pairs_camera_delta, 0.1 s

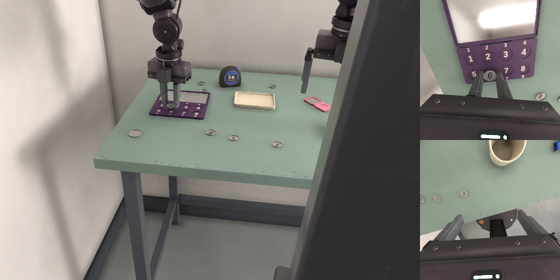R 264 -103 715, -3 84 54, 95 20 -26, 110. L -112 -108 959, -3 84 54, 95 20 -26, 25. Base. Camera 469, 3 -84 -54

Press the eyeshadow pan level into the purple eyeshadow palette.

R: position x=+0 y=+0 z=+0 rotation rx=+0.0 ry=+0.0 rz=+0.0 | L: position x=+1 y=+7 z=+4 rotation rx=+0.1 ry=+0.0 rz=+0.0 grip=-5 | base forward=+0 left=+0 turn_left=+0.0
